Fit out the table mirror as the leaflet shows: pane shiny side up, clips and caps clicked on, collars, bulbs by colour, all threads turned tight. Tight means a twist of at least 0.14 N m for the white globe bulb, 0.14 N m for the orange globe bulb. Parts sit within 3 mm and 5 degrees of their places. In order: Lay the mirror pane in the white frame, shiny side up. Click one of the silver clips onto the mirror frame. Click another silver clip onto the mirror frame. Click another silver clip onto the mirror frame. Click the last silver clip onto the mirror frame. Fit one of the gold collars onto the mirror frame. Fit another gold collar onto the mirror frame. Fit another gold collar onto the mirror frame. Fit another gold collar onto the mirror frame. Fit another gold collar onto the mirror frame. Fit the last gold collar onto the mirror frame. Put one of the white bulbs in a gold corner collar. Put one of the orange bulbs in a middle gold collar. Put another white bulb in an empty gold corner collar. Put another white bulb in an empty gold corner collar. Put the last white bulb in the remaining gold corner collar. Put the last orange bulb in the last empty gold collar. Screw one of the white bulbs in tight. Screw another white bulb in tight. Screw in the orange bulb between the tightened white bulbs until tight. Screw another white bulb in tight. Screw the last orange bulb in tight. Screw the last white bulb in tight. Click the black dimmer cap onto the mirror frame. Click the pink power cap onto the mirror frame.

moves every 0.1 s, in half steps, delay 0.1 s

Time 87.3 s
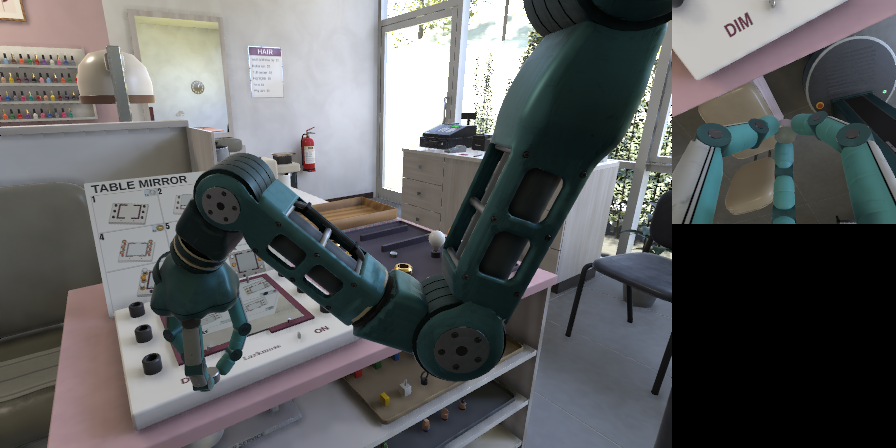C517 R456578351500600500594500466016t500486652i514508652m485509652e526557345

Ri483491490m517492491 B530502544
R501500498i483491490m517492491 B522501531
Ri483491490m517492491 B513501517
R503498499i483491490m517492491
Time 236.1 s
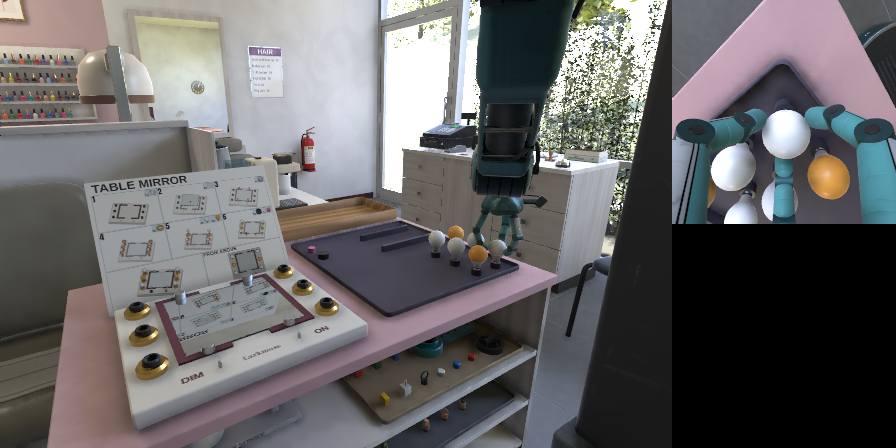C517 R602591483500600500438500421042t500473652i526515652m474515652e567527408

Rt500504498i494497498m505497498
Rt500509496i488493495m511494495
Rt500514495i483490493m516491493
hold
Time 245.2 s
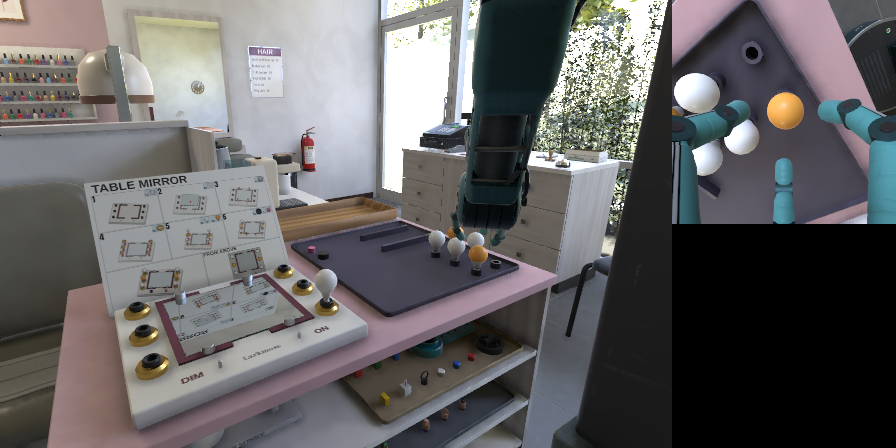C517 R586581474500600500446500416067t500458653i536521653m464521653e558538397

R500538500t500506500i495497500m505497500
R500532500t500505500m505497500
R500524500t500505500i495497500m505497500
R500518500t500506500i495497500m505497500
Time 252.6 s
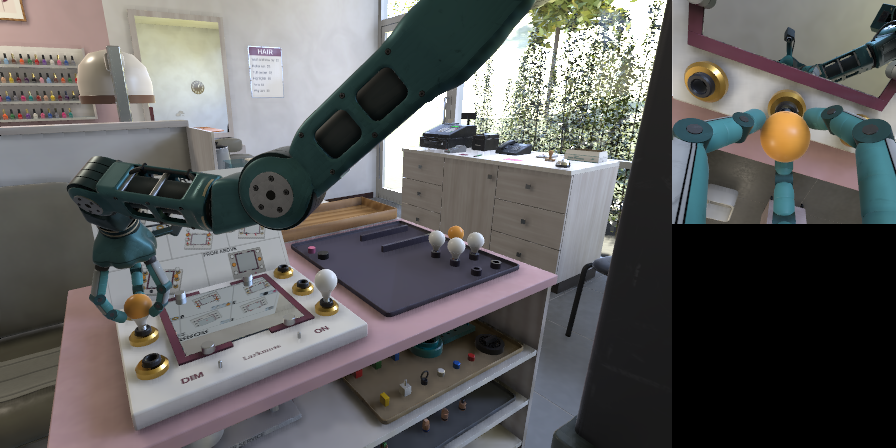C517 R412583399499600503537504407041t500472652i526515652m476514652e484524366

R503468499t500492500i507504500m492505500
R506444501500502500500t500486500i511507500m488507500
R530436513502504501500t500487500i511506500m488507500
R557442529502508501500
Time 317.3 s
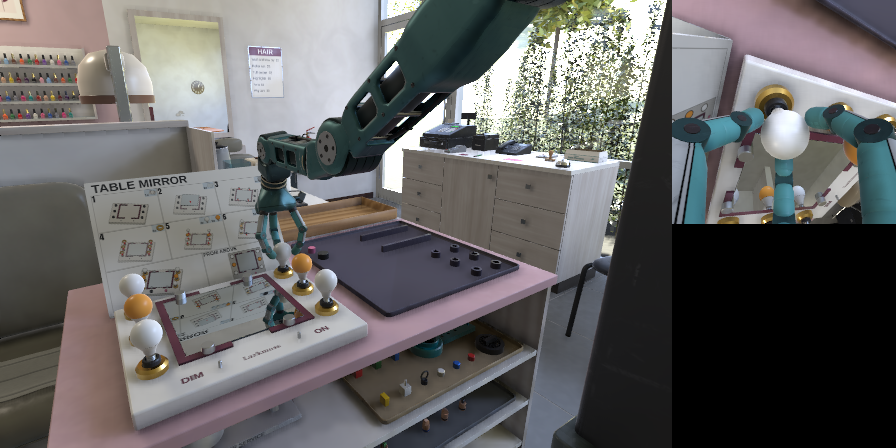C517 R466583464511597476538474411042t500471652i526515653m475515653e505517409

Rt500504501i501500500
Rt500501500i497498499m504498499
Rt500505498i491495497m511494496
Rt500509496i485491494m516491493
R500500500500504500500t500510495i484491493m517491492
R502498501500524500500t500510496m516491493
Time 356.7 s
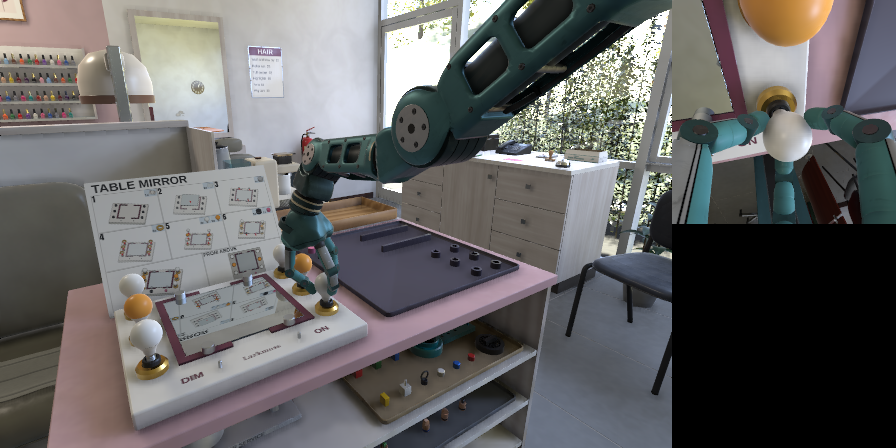C517 R492584421526597500597474500038t500476652i526515652m476514653e530507369

R502500501500468500500t500498499i502501499m499501499
R500500500500448500500t500498499i502501499m499501499
R502500497500420500500t500492500i504503500m496502499
R503500495500396500500t500492501i503502501m496502500
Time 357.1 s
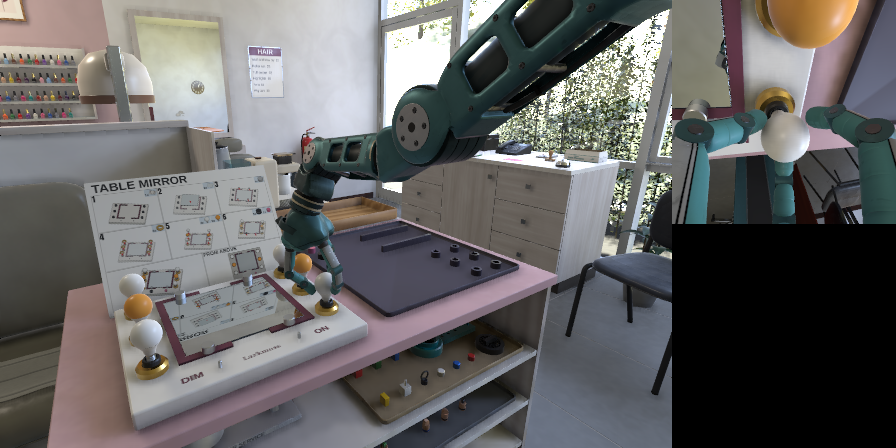C517 R493584422525597506594474520044t500473651i528516652m473516653e530507369

R503500495500384500500t500494501i501501501
R502498497498382499500m499501500
R504500498499382497500
R504500498500380500500
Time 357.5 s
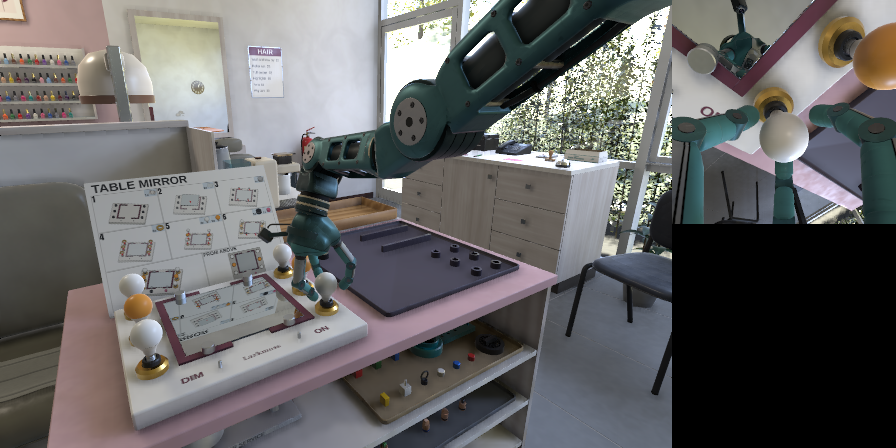C517 R493584421512596523545474585053t500466652i530517653m470517652e529504371

R504500498498380499500
R505498499498380499500
R503498499500380500500
R503500499500382500500
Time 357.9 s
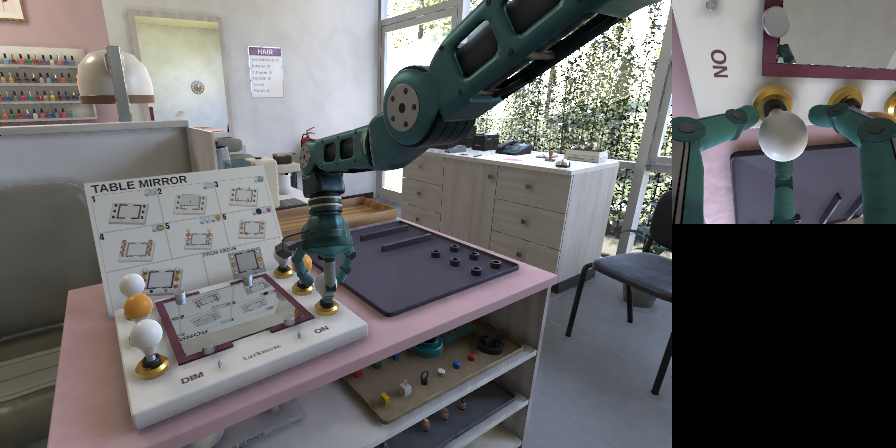C517 R493584421490596524465474590053t500466652i530517653m470517652e528502372

R501500503501382498500
R501498505501382498500
R501500503500380500500
R501500503500380500500
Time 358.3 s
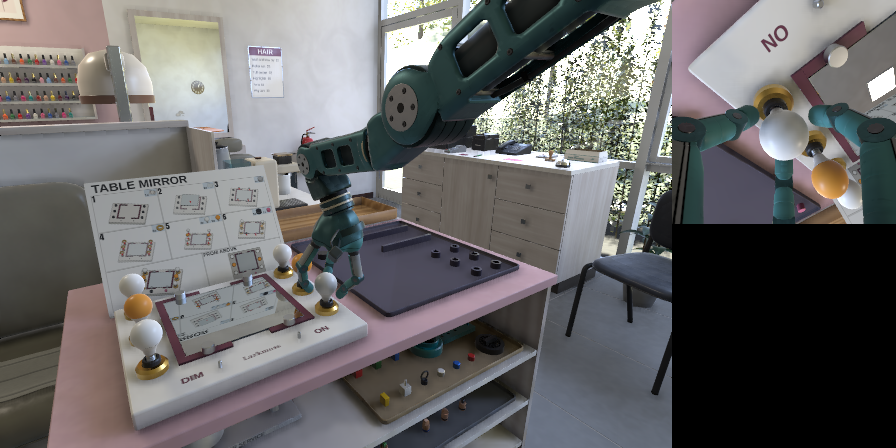C517 R493584422475596509410473534053t500466652i530517653m470517652e528502371

R501500503501380498500
R498500503501380498500
R496500502501382498500
R496500502500382500500
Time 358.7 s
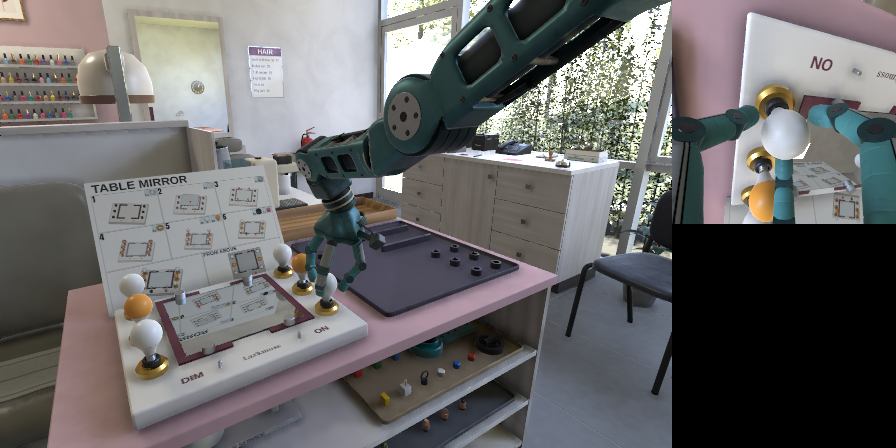C517 R493584422476596490410474464053t500466652i530517653m470517652e528504370

R496502502500382500500
R496500502500382500500
R496500502502382501500
R497500501502386501500
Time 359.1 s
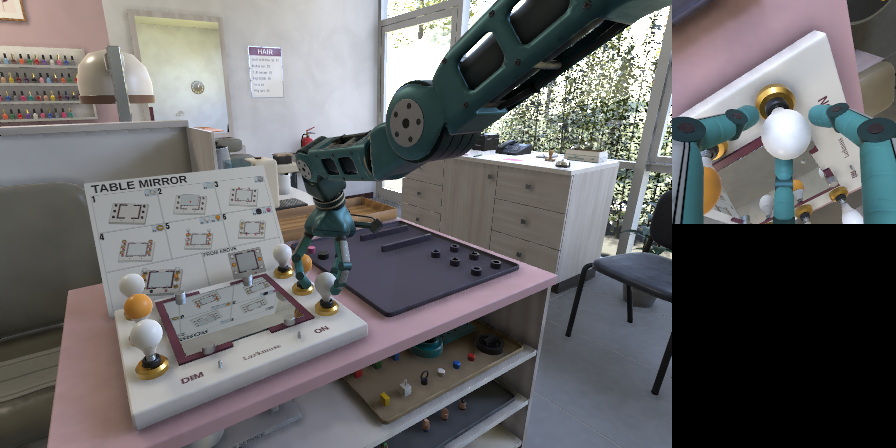C517 R493584422492596475467473409053t500466652i530517653m470517652e529506369

R499500502502404501500
R499500502500428500500
R500502500500460500500
hold
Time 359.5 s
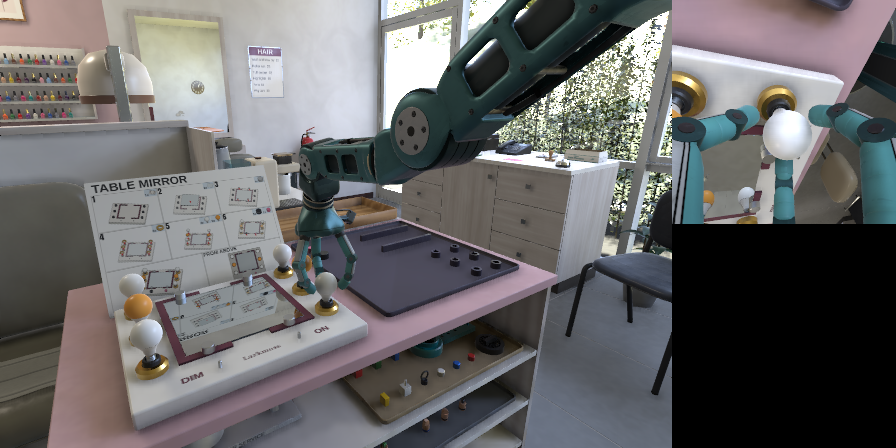C517 R493584422510596476535474410053t500466652i530517653m470517652e530508368

hold
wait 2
Rt500502500i497498499m502499500
Rt500505500i495497499m504498500
Ri495497500
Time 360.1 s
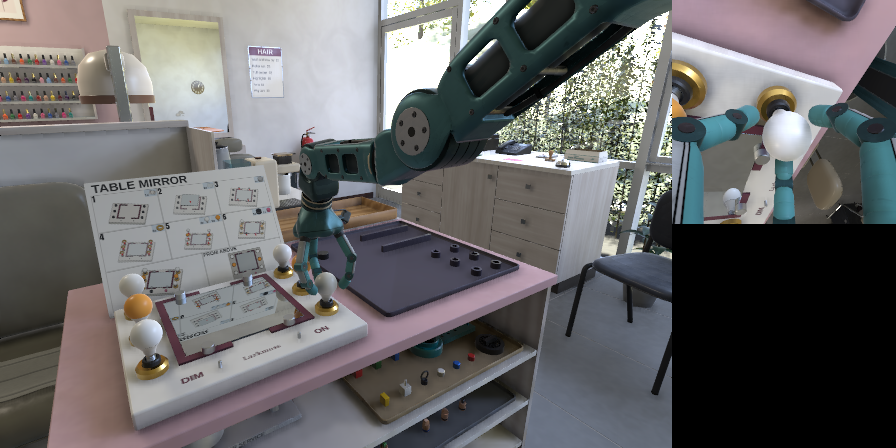C517 R493584422510597476537474411052t500466652i529517653m470517652e530508368

Rt500505500i496498500m504498500
Rt500505500i501500500m504498500
Rt500505500m504498500
Rt500505500m499500500
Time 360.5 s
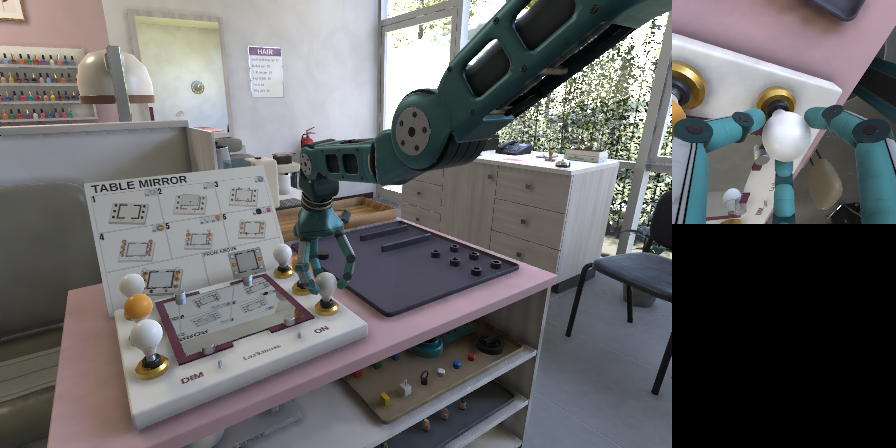C517 R493584422510597476537474411042t500473652i527515653m474515653e530508368

Rt500505500m499500500
Rt500503499i494497498m506497498
Rt500506497i490494496m511494496
R501500498500504500500t500505497i491495497
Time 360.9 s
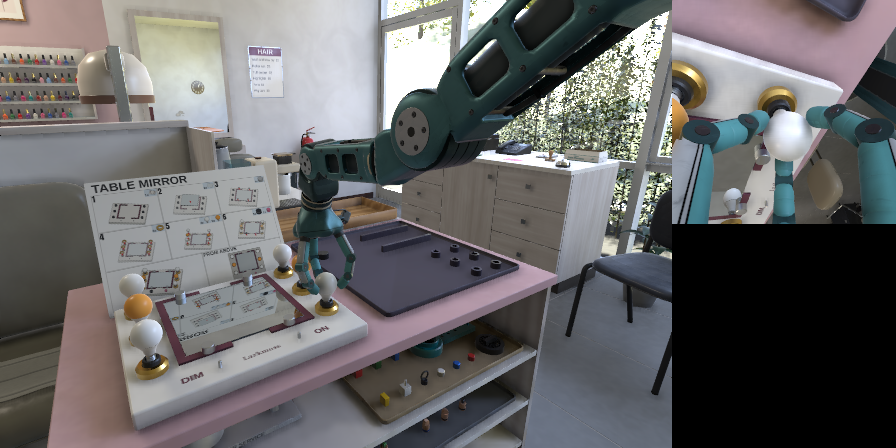C517 R493584422510597476537474411040t500476653i527515652m475515653e530508368

R501498498500524500500t500507497i490494497m510494496
R503498499500548500500t500508497i489493497m511493496
R503498499500580500500i489493496
R504498498500606500500t500509496i488492495m513492494
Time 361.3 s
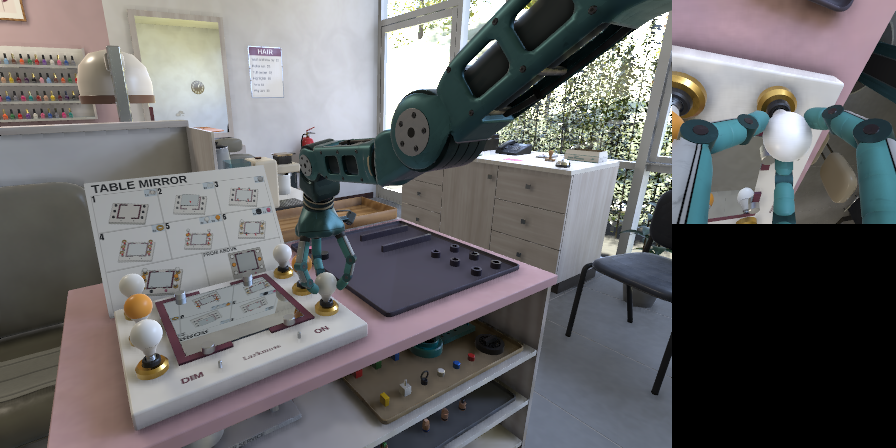C517 R493584422505597474516474405038t500476652i525515652m476514652e530508368

R504498498500620500500t500508497i489493496m512493495
R505498496500622500500t500510496i487492495m513492494
R503498495500620500500t500511496i486491494m515491494
R501498494500620500500t500511495i485490493m516490493
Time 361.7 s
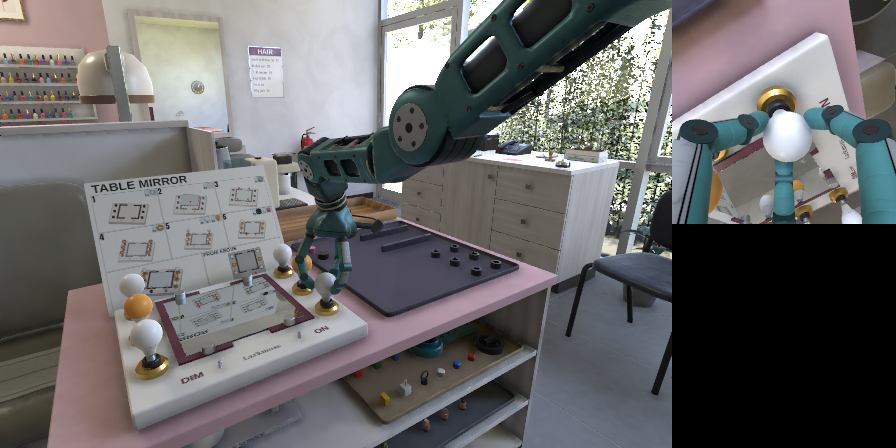C517 R493585422486596478449474418037t500476652i525515652m476514652e529507368

R499498495498622499500i485490493m516490493
R497498493498622499500i485490494m515490493
R496498495500620500500i485490494m515490493
R494498494500620500500i486490494m515490493
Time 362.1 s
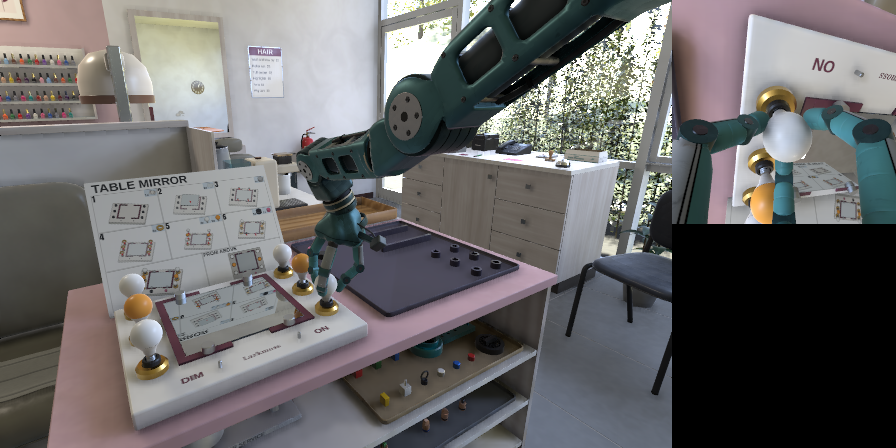C517 R494585422474597496405474484037t500476651i525514652m476514652e528504370

R493498496499620502500i486490494m515490493
R492498498499620502500i486490494m515490493
R492498498499620502500i486490494m515489493
R491498499499622502500i486490494m515489493
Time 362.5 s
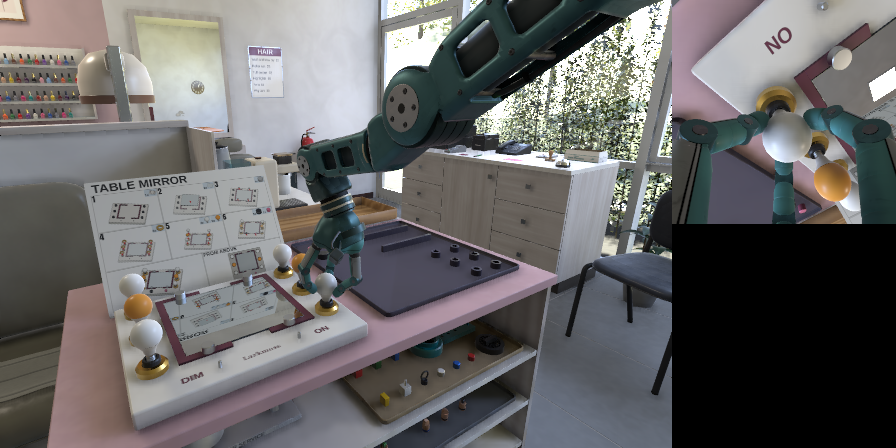C517 R494585421482597519432474568037t500476651i525514652m476514652e527501372

R490498501501622503500i486490494m515489493
R491496504501620503500i486489494m515489493
R491496504501620503500i486489494m515489493
R491496506501622503500i486489494m515489493
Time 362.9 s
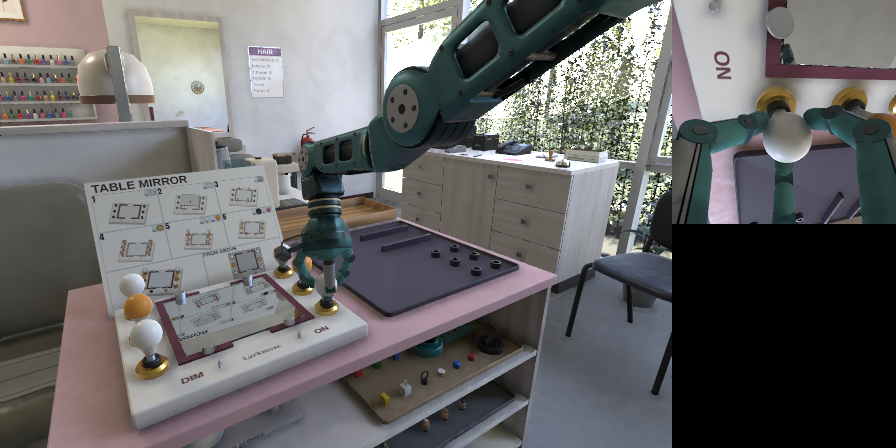C517 R493585421503596526506474596037t500476651i525514652m476514652e528502371

R491496506501622503500i486489494m514489493
R493496508502622504500i487489494m514489493
R493494508502622504500i488489494m514489493
R496494507503620502500i489490494m514488492
